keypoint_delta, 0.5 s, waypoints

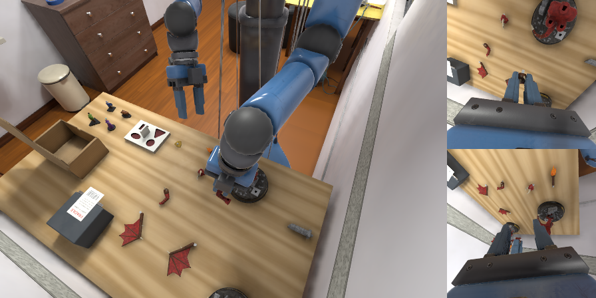R -108 441 429, 3 83 -56, 71 38 60, 48. L -23 486 221, -23 97 2, 91 22 -36, 15. Base. Camera 687, -3 83 56, 100 4 0

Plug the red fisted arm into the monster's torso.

R497500502501500499501500499 L497499502488497505515504494 B476424595
